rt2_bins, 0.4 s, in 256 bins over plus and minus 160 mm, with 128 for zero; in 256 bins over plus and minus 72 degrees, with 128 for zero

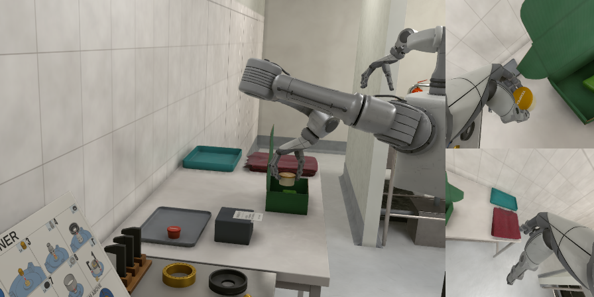R 439 -513 444, 0 0 -100, 100 0 0, 104, tips 9 -10 133, 25 112 135, 7 113 135, -11 113 131. L 469 139 172, 0 1 -100, -88 -48 0, 50, tips 13 -17 134, 25 -83 135, 6 -82 135, -11 -77 131. Base. Camera -317 1487 626, 61 -76 -23, -78 -63 4

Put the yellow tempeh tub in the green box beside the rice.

0 128 128 128 128 128 128 0 128 128 128 128 128 128 128 128 128 128 128 128 151 62 112 128 127 111 168 128 128 128 128 128 128 128 128 128 128 128 128 128 128 128
